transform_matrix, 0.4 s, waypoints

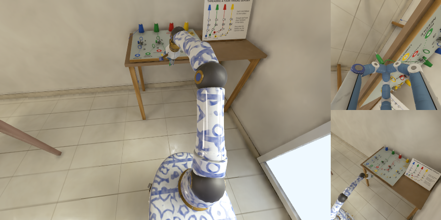R 787 21 810, 62 4 -78, 78 4 62, 0, tips 0 -6 135, 7 4 135, -6 4 136. Base. Head -6 51. Camera 15 142 1229, 62 -7 -78, -11 -99 0
matrix: -0.059 0.783 0.619 0.787 0.998 0.043 0.040 0.021 0.004 0.620 -0.784 0.810; gripper: 0.000; thumb: 0.000 -0.006 0.135; index: 0.007 0.004 0.135; middle: -0.006 0.004 0.136
base: 0.000 0.000 0.000
head: -0.113 0.897

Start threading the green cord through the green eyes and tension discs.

matrix: -0.059 0.783 0.619 0.788 0.998 0.043 0.040 0.021 0.005 0.621 -0.784 0.906; gripper: 0.001; thumb: 0.000 0.001 0.130; index: -0.002 -0.001 0.129; middle: 0.004 -0.003 0.128
head: -0.111 0.897
